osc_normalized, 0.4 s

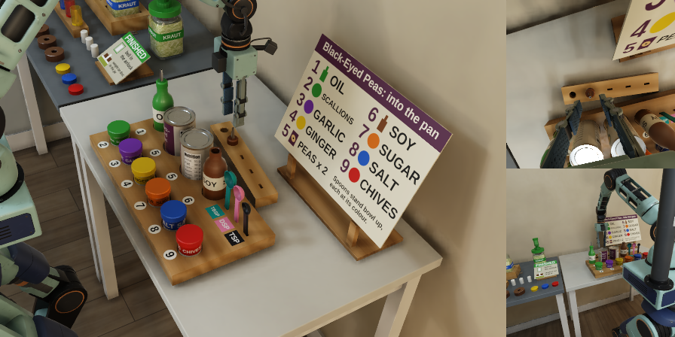R 596 64 123, 0 0 -100, 0 -100 0, 42. Base. Camera 21 -940 951, 41 64 -65, 86 -50 5

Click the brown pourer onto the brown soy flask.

[0.017, 0.004, -0.210, 0.000, 0.000, 0.000, 0.39, 0.000, 0.000, 0.000]
